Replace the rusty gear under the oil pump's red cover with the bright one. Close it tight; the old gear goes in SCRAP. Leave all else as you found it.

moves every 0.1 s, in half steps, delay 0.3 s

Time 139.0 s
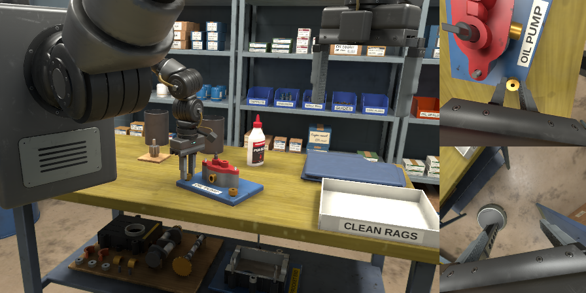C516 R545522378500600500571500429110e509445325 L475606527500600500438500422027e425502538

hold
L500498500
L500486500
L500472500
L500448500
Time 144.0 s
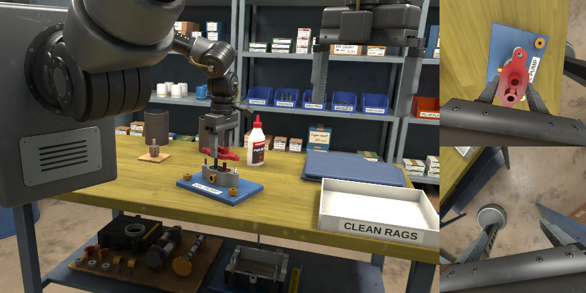C516 R545522378500600500571500429110e509445325 L500584523500600500437500422054e442493520

L415510507500514500500
L399526508500516500500e426492565
L395536506499516501500e428502560
L396544505499514501500e429510556
L404548504499514501500e433516551
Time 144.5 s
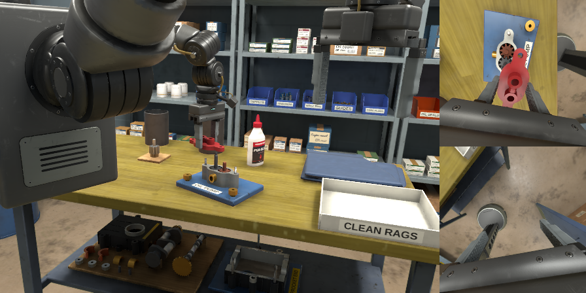C516 R546522378500600500571500429110e509445325 L487579524500600500431500427054e432486528

L408556506500516500500e440524544
L409564507500516500500e444532540
L419570506500514500500
L432576505499512501500
L456572502500508500500e473566524
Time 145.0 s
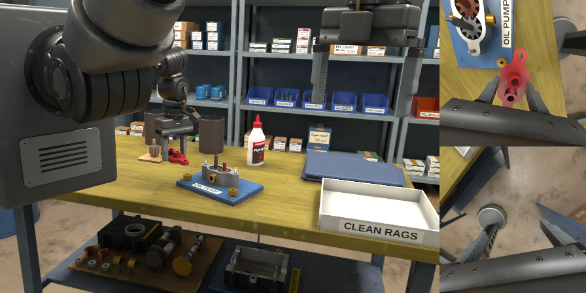C516 R545522378500600500571500429110e509445325 L460594526500600500421500438054e412490544

L479564500500504500500e485566516
L494548500
L500530500
L501514499
hold
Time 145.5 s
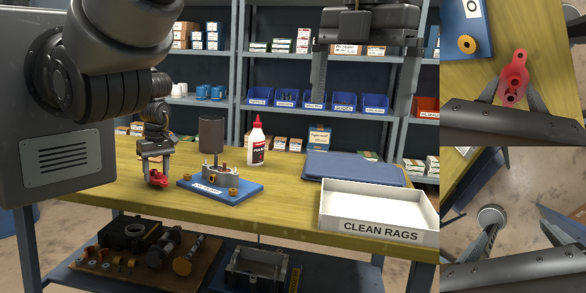C516 R545522378500600500571500429110e509446325 L450611527500600500418500443054e406505549

L499500499
hold
hold
L500502500500500500510
L500502500500500500508
hold
